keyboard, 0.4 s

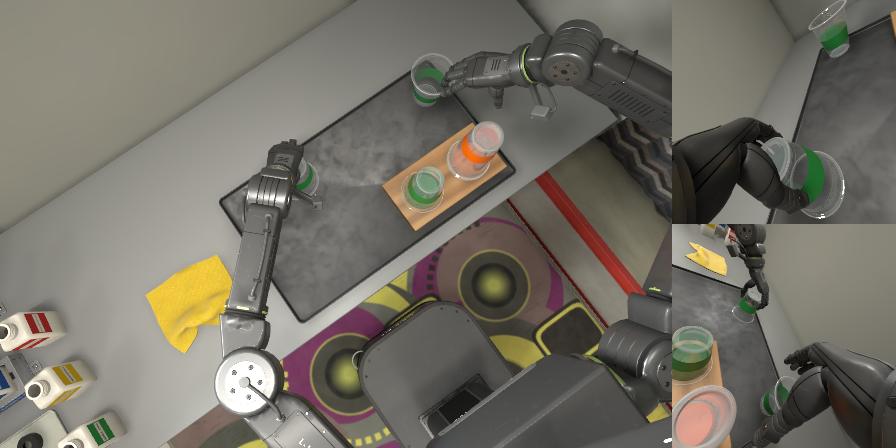R 228 812 364, 0 100 -1, -96 0 28, 81, tips 13 -11 103, 18 89 104, 3 90 105, -11 90 103, -23 88 86. L -105 944 265, 0 100 0, -12 0 -99, 59, tips 13 -3 104, 17 -75 105, 3 -75 105, -10 -70 102, -24 -84 88. Base. Camera 1025, -2 99 16, 100 2 0

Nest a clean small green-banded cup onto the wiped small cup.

R> a31 f46 w61 L> x16 thumb 0 -1 0 index 0 1 0 middle 0 2 0 ring 0 1 0 little 1 10 2
